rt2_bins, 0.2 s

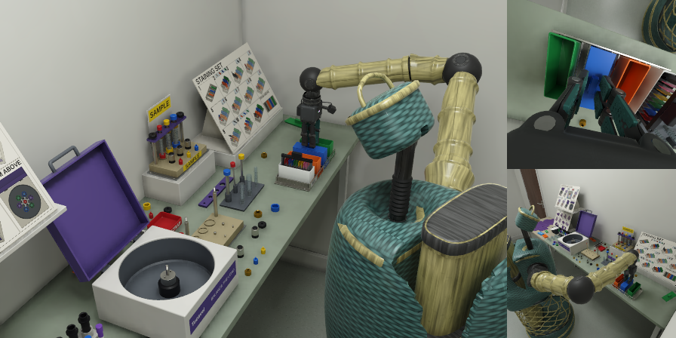R 717 -400 899, 0 0 -100, -41 91 0, 22. Base. Camera -598 977 1922, 66 -55 -52, -65 -76 -2

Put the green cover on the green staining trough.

0 143 117 149 128 128 123 204 128 128 128
